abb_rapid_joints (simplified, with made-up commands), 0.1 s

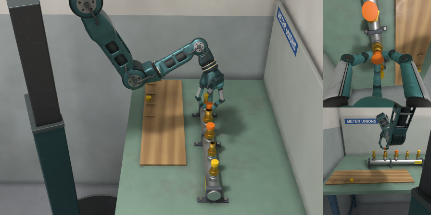R joints 9 19 99 -30 -91 -136, 498 -124 993, -1 1 -100, -48 88 1, 25, tips 0 -20 152, 19 11 152, -18 10 152. Torso joints 811. Base. Camera -158 -1288 1960, 29 75 -60, 93 -36 0
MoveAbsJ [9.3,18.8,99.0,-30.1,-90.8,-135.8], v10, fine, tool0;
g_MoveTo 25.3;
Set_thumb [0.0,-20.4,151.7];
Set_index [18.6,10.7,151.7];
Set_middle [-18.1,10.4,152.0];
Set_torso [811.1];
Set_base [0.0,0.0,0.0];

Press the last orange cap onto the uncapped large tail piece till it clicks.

MoveAbsJ [9.2,18.6,98.9,-30.3,-90.5,-135.6], v20, fine, tool0;
g_MoveTo 9.9;
Set_thumb [0.0,-5.2,144.6];
Set_index [-0.7,-0.4,141.4];
Set_middle [2.1,-1.6,140.8];
Set_base [0.2,0.0,0.0];
